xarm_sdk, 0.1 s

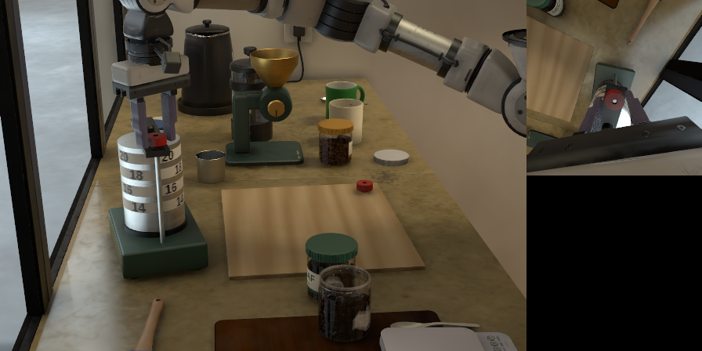R 849 127 231, 0 -1 -100, 70 71 -1, 40. Base. Camera 593 1332 620, 7 -93 -35, -100 -7 -2
arm.set_servo_cartesian([849.1, 127.4, 231.1, -179.5, 0.2, 135.6])
arm.set_gripper_position(311)
base.move(0.0, 0.0, 0.0)

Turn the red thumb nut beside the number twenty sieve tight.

arm.set_servo_cartesian([849.1, 127.4, 231.1, -179.5, 0.2, 163.6])
base.move(0.2, 0.1, 0.0)
